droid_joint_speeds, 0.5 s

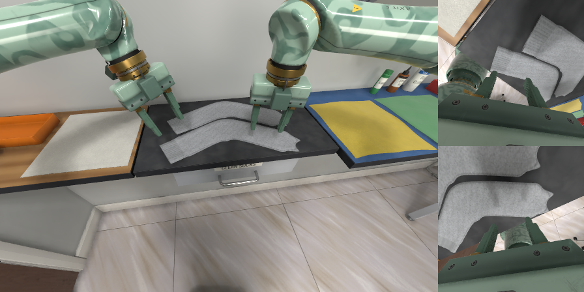R joints 127 42 -96 107 -111 112 -136, 518 -176 923, 0 2 -100, -26 -97 -2, 58. L joints 122 29 -92 90 147 -100 129, 549 71 937, -11 -29 -95, 61 -77 16, 58. Torso joints 159. Base. Head -8 48. Camera 232 -11 1187, 66 -9 -74, -14 -99 0

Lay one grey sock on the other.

[-0.02, 0.00, -0.17, -0.77, -0.04, 0.00, -0.42, 0.72, 0.01, -0.44, -0.11, -0.64, -0.17, -0.31, -0.30, 0.72, 0.000, 0.000, 0.000, 0.000, 0.00, 0.00]
